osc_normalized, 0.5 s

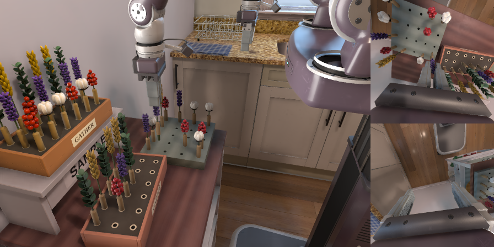R 285 -300 247, 0 0 -100, 0 100 0, 94. L 467 146 201, -1 0 -100, -19 98 0, 13. Base. Camera 196 694 511, 27 -80 -54, -95 -32 -1

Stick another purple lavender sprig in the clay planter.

[-0.001, 0.002, 0.001, 0.000, 0.000, 0.000, -1.00, 0.043, 0.598, 0.009, -0.012, 0.001, -0.001, 0.77, 0.000, 0.000, 0.000]
